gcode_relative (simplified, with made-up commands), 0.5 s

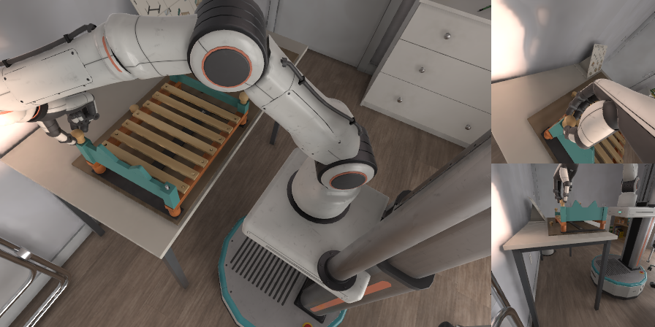R 682 248 988, 1 1 -100, 47 -88 -1, 24, tips 21 43 176, 34 87 177, 9 88 178, -14 57 85, -30 57 77. Base. Camera 81 421 1617, 24 -48 -84, -83 -55 8

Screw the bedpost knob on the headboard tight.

G91 G1 X0.0 Y-1.2 Z-0.5 A-0.4 B0.1 C-31.2 S23.7
M100 (thumb) -0.8 -12.8 3.3
M100 (index) 0.9 6.0 1.6
M100 (middle) 0.3 7.3 2.3
M100 (ring) -0.4 -0.5 0.1
M100 (little) -0.6 -0.3 0.1
